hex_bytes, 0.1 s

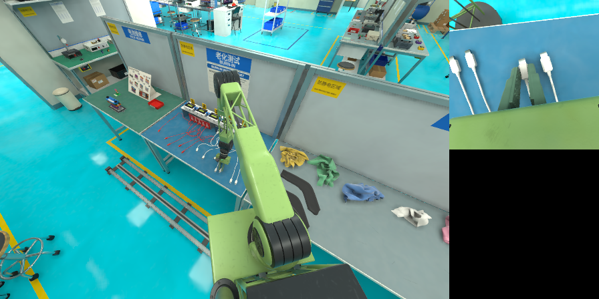R -34 1071 616, -19 87 -46, -92 0 38, 15. Base. Head -10 52. Camera 1088, 0 79 62, 100 0 0

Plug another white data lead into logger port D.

8408607747A98138AAFFF800800800800800
